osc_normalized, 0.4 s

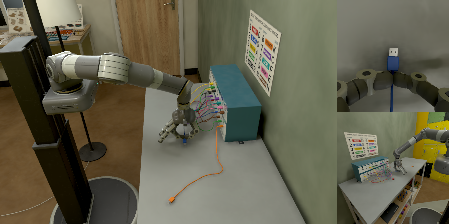R 587 -89 27, -1 -11 -99, -100 9 0, 0, tips 0 -11 158, 30 120 161, 0 9 161, -30 121 160. Base. Camera 477 -1133 893, 3 83 -55, 100 -7 -5

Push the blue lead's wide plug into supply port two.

[0.001, 0.003, 0.023, -0.108, 0.016, 0.000, 1.00, 0.000, -0.005, 0.003, 0.000, -0.061, 0.041, 0.000, 0.007, 0.006, 0.000, -0.062, 0.042, -0.002, 0.000, 0.001]
